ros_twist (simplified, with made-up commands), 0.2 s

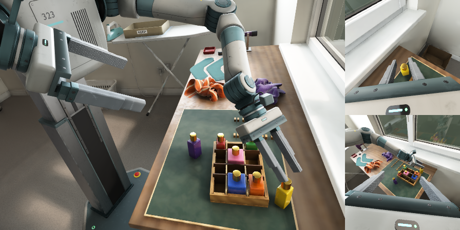R 475 -162 459, 36 71 -60, 74 -61 -28, 128. L 784 9 144, 63 -36 -69, -50 -87 0, 42. Camera 775 -442 636, -49 67 -56, 85 50 -15

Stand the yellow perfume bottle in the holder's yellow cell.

right_twist: {linear: {x: 0.000, y: 0.000, z: 0.000}, angular: {x: 0.00, y: 0.00, z: 0.00}}
right_gripper: {position: 0.128}
left_twist: {linear: {x: -0.004, y: -0.007, z: -0.090}, angular: {x: 0.00, y: 0.00, z: 0.00}}
left_gripper: {position: 0.042}
